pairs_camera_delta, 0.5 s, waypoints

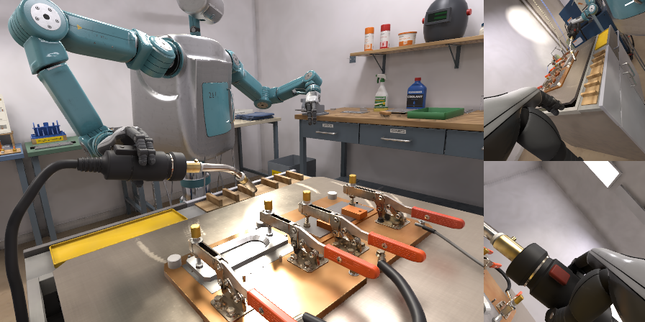R -190 16 573, 51 70 -51, 44 -72 -54, 45, tips 14 15 124, 21 75 125, 4 75 125. L 296 -167 1276, 3 100 7, 17 -8 98, 96, tips 15 12 123, 21 -106 124, 4 -106 125. Base. Camera 1119, -6 -97 -24

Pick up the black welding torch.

R: position x=+17 y=-39 z=+12 rotation rx=-25.6 ry=-2.5 rz=-16.5 grip=-15 thumb thumb_x=+1 thumb_y=+29 thumb_z=-7 index index_x=-1 index_y=-9 index_z=-1 middle middle_x=+0 middle_y=-11 middle_z=-2 | L: position x=+0 y=+0 z=+1
